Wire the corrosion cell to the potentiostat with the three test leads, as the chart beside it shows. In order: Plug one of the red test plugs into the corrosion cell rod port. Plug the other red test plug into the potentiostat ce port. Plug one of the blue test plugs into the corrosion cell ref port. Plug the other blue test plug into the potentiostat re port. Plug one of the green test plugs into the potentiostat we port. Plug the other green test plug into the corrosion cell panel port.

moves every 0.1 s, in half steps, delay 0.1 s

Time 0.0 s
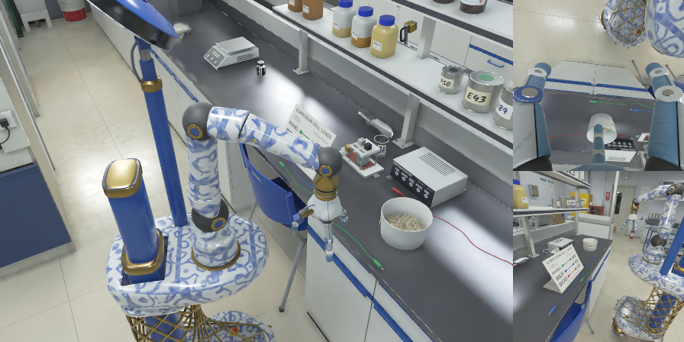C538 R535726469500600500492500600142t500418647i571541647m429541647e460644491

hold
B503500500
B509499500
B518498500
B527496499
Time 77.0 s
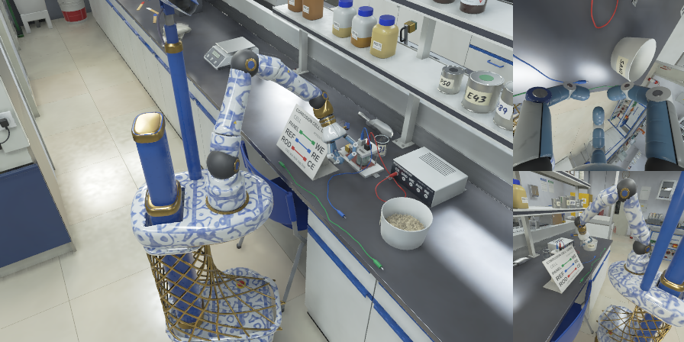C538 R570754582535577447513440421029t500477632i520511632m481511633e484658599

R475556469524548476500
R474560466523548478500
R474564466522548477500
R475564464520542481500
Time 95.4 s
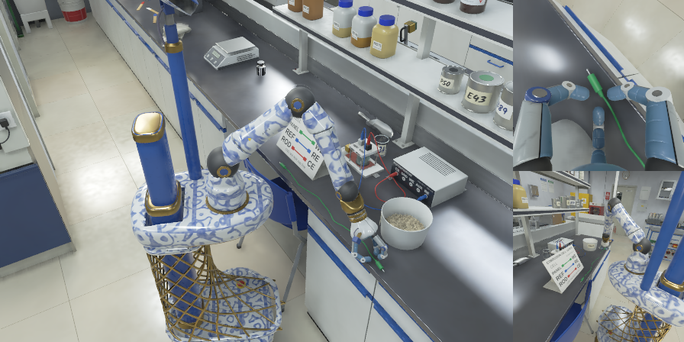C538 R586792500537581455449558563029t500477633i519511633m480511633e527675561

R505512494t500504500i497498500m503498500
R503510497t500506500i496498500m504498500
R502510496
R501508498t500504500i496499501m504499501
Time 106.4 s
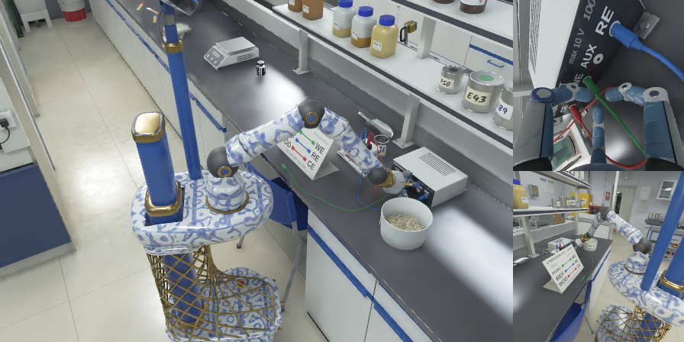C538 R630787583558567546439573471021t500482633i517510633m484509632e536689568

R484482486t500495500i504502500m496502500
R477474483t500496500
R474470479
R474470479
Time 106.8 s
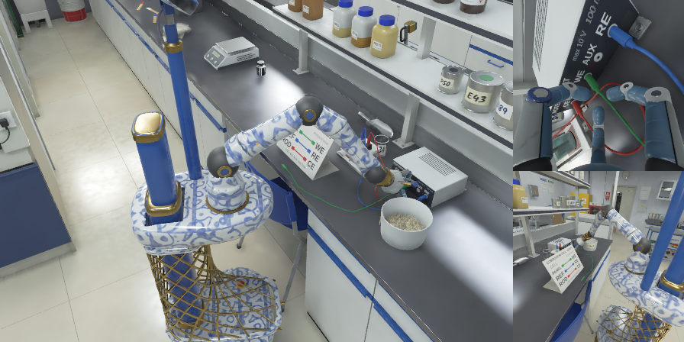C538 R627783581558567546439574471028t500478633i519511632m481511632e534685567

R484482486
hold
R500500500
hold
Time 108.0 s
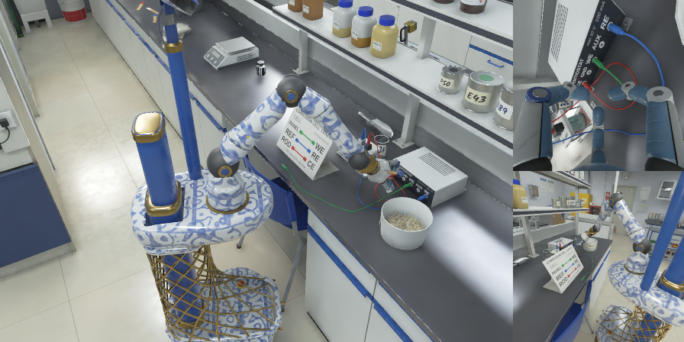C538 R610767577561569539435571475030t500477633i520512633m480511632e517666567

R394472519493536515500
R402484521503546517500
R411494521509552519500
R418502519512554521500
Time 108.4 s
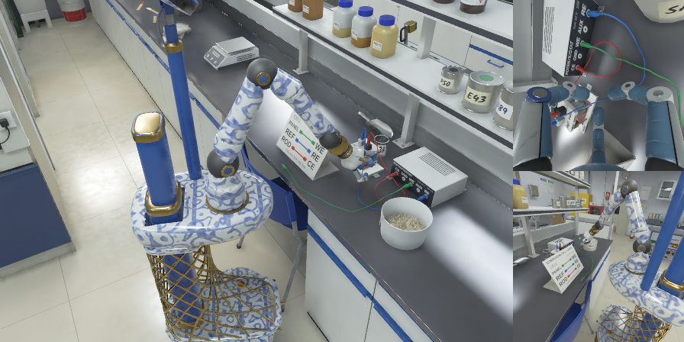C538 R589761580562576520424564490030t500477633i520512633m480511632e496652570

R424506518516556523500
R429508516520558524500
R434508514521556525500
R440510516523554526500
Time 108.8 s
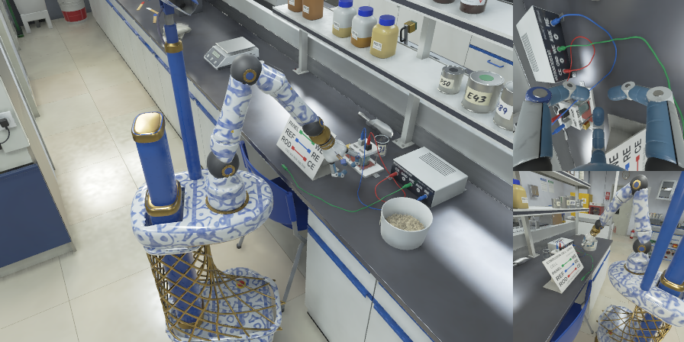C538 R573761583555583506419551530030t500477633i520512633m480511632e485648567

R442510515522554528500
R447510515524554529500
R451508515526554530500
R454508514528554530500
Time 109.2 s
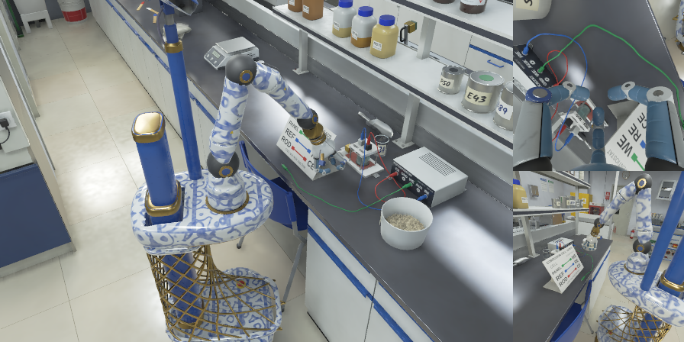C538 R560763586540591501432529567030t500477633i520512633m480511632e482647565

R456510515530552531500
R458510514530552531500
R460508515530552531500
R462508515531550532500
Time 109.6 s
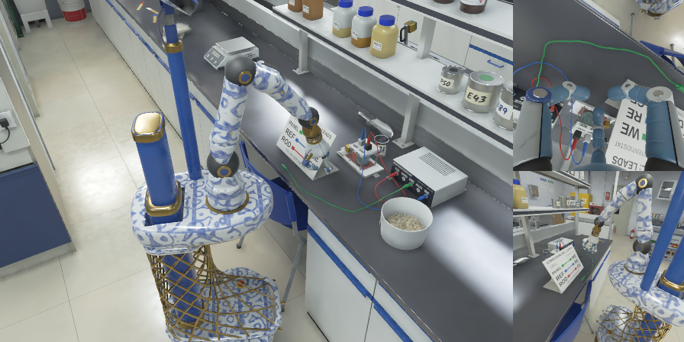C538 R550765589523597509460501592030t500477633i520512633m480511632e482647563

R462510515531550532500
R464512516529550533500
R465512519531550534500
R466514522531550534500
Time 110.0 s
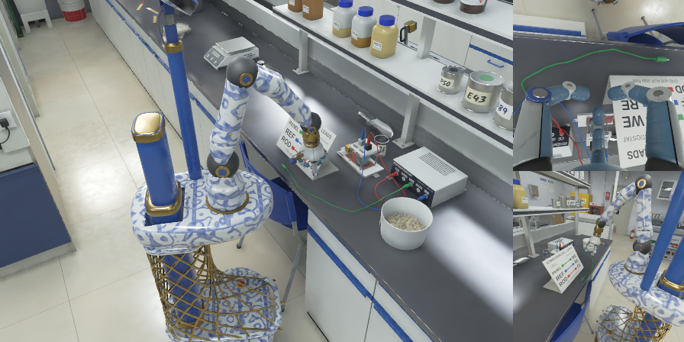C538 R542767593507597524499476597030t500477633i520512633m480511632e484647561

R465516523529550533500
R463518527529550533500
R463520532526550534500
R463524542524550533500
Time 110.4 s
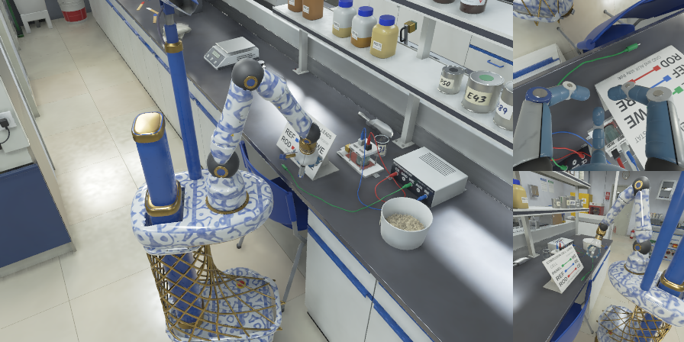C538 R534770599498590543540461583030t500477633i520512633m480511632e488648559

R463530551521550532500
R463534556513542528500
R464536558509530524500
R469534552503514517500
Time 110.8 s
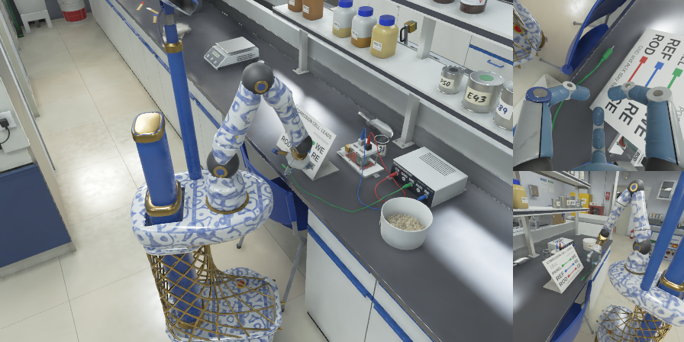C538 R526776610496582557574464557030t500477633i520512633m480511632e496652558

R478530543500500509500
R486524531498492504500
R493518521497492501500
R496510509497494501500
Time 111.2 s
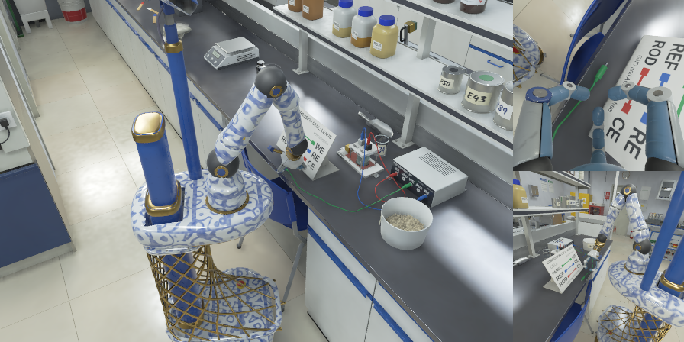C538 R521782619491581557578470554030t500477633i520512633m480511632e505656561

hold
hold
R498510508500504500500
R498522519500506500500
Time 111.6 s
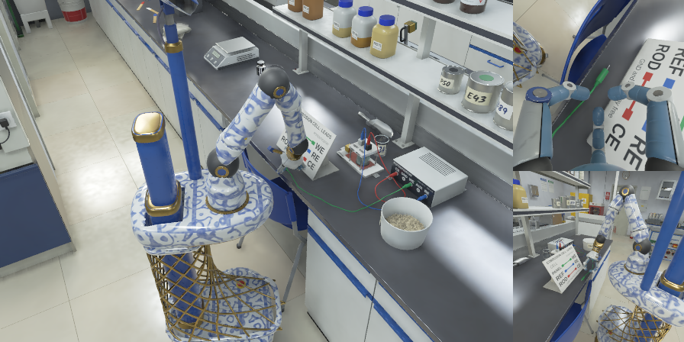C538 R520784620489582556577471557030t500477633i520512633m480511632e507657562

R497532525502508501500
R496538527503508499500
R495534524501506498500
R495528520
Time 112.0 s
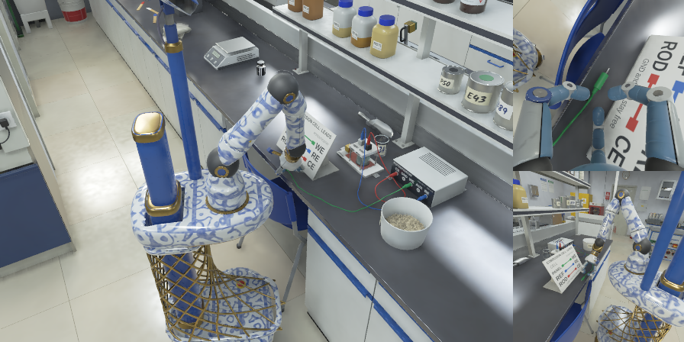C538 R520790625492581557580471553030t500477633i520512633m480511632e515663561

R498518514
R498512508t500504500i498499500m502499500
R500512504t500505501i496497500m503498501
R500512504
